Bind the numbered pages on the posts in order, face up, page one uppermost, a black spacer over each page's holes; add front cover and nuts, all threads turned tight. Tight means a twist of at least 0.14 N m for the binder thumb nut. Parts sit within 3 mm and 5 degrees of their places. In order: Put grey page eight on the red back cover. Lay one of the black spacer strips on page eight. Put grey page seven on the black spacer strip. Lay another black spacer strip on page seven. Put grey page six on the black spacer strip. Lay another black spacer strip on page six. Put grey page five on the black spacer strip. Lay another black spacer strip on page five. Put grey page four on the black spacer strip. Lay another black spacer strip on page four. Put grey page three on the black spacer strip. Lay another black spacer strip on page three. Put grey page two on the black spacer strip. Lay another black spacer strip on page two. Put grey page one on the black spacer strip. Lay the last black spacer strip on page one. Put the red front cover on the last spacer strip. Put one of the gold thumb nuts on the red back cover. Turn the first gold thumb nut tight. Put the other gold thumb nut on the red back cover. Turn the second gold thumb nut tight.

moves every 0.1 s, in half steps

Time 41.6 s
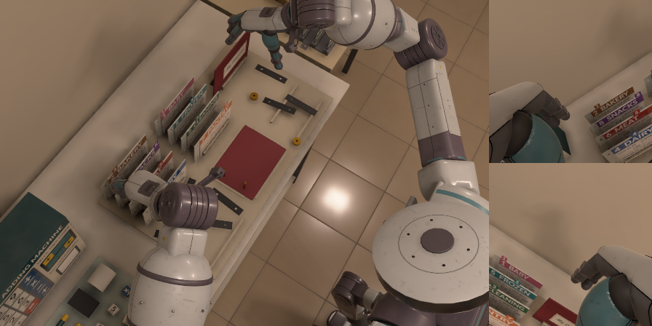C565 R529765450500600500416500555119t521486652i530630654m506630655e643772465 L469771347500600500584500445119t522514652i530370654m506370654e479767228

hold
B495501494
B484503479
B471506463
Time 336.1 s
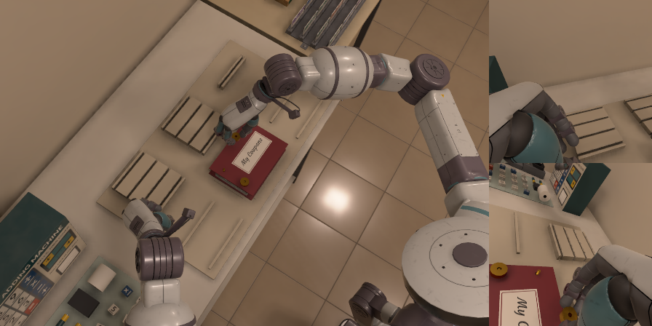C565 R520822418500600500407500463016t522539653i534576655m509576654e651794451 L472795349532589534584491446017t521461653i530424655m506424655e489790209

R482498451500462500500
R483496450499462499500
R483496453499462499500e451502488
R483498453500462500500e450502487
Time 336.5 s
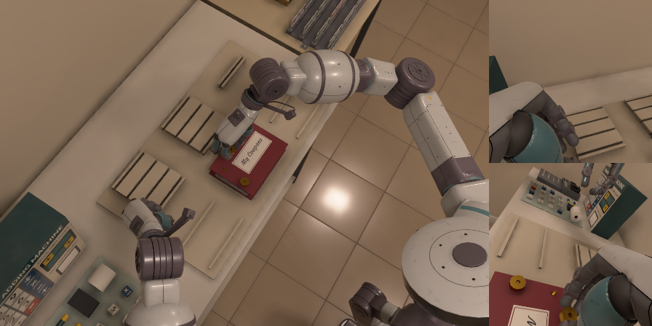C565 R517822407500600500421500439016t522539653i534576655m509576654e641796449 L472795349532589534584491446017t521461653i530424655m506424655e489790209

R483498453500462500500e447506484
R485500454499464499500e450506484
R488510465499474499500
R492518476500482500500
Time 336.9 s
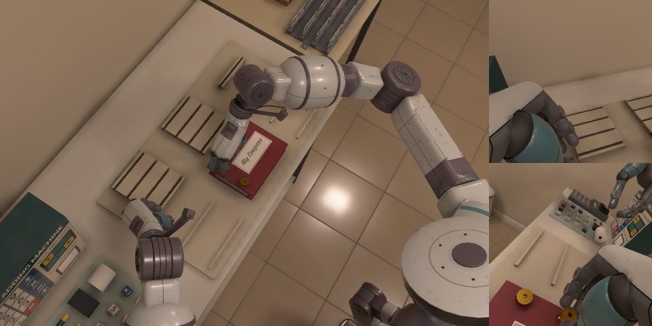C565 R514822399500600500438500422016t522539653i534576655m509576654e631797446 L472795349532589534584491446017t521461653i530424655m506424655e489790209

R495514490
R499506499
hold
hold
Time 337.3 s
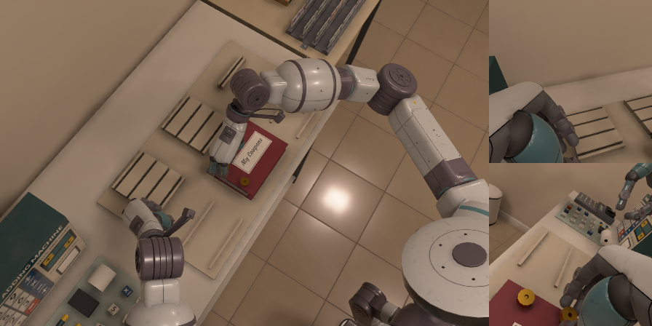C565 R513824397500600500442500418016t522539653i534576655m509576654e629798445 L472795349532589534584491446017t521461653i530424655m506424655e489790209

R497504500
R496508499
R497510500
R500508500
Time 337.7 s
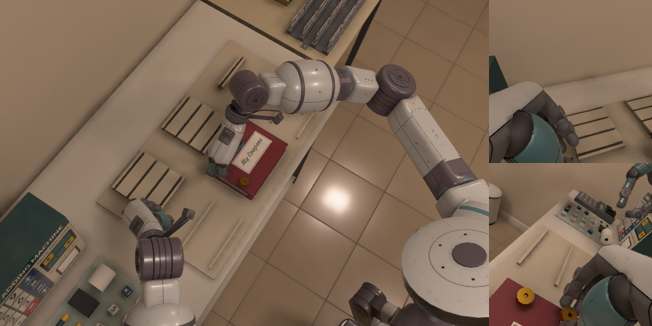C565 R512826397500600500442500419016t522539653i534576655m509576654e629799445 L472795349532589534584491446017t521461653i530424655m506424655e489790209

R500508500
R500508500
R500508500
R500508500
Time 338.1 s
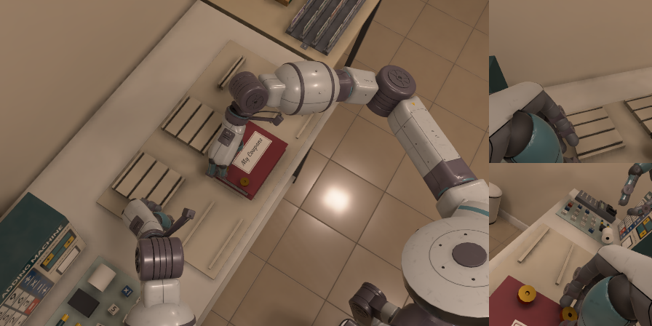C565 R512828397500600500442500419016t522539653i534576655m509576654e629800445 L472795349532589534584491446017t521461653i530424655m506424655e489790209

R500506500
R500504500500502500500
R500504500500512500500
R500504500500526500500
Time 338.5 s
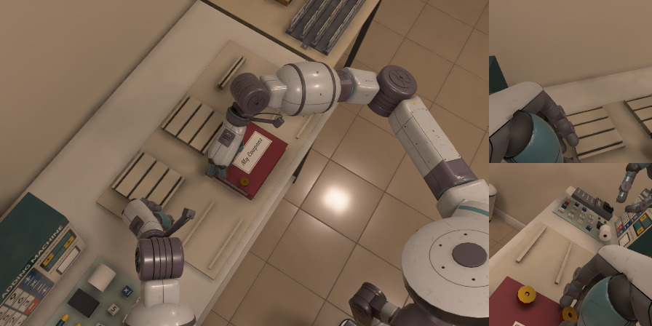C565 R512828397500600500437500422016t521539653i534576655m509576654e630801445 L472795349532589534584491446017t521461653i530424655m506424655e489790209

R500502500500532500500e526488510
R500502500500532500500
R500502500500534500500
R500504500500534500500
